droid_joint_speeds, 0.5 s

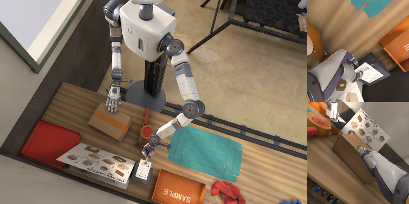R joints -10 14 -41 109 -13 -39 21, 395 14 875, 26 16 -95, 83 47 31, 29, tips 55 104 74, 27 141 100, 4 154 102, -18 145 98, -40 123 85. L joints 69 56 -121 80 26 -24 -86, 589 451 875, 92 19 -33, 32 12 94, 9, tips 15 -30 124, 15 -63 126, 6 -44 75, -10 -40 66, -21 -39 59. Torso joints 868. Base. Camera 708 497 2241, -34 -19 -92, -61 79 6

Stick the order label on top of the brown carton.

[0.00, 0.00, 0.00, 0.00, 0.00, 0.00, 0.00, 0.70, 0.000, 0.000, 0.000, -0.001, -0.005, 0.004, 0.000, 0.000, 0.000, 0.000, 0.000, 0.000, 0.000, 0.000, 0.000, 0.00, 0.00, 0.00, 0.00, 0.00, 0.00, 0.00, 1.00, 0.001, -0.014, 0.000, 0.003, 0.020, 0.001, 0.000, 0.000, 0.000, 0.000, 0.000, 0.000, 0.000, 0.000, 0.000, 0.000, 0.000, 0.000, 0.000]
